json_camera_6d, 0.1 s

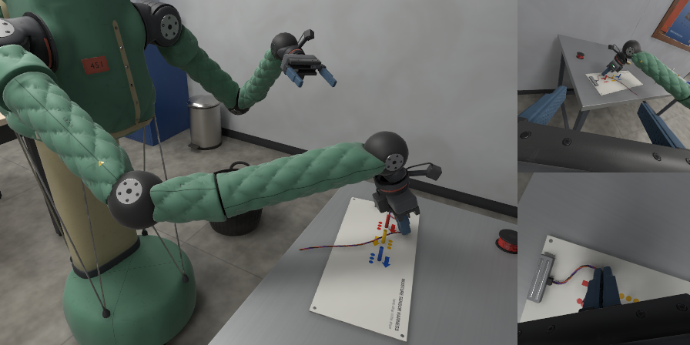R 330 125 887, 37 79 50, 14 48 -87, 2. L 168 -263 1140, 41 69 -60, -88 11 -47, 110. Camera 1382, 0 -86 -51
{"right": {"position": [0.330, 0.125, 0.887], "rotation": [0.919, -0.388, -0.068, 0.139, 0.481, -0.866], "gripper": 0.002}, "left": {"position": [0.168, -0.263, 1.140], "rotation": [0.257, -0.716, -0.650, -0.876, 0.111, -0.469], "gripper": 0.110}}

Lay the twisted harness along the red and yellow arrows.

{"right": {"position": [0.317, 0.127, 0.884], "rotation": [0.915, -0.403, 0.031, 0.250, 0.505, -0.826], "gripper": 0.000}, "left": {"position": [0.168, -0.263, 1.140], "rotation": [0.256, -0.716, -0.650, -0.876, 0.113, -0.469], "gripper": 0.110}}
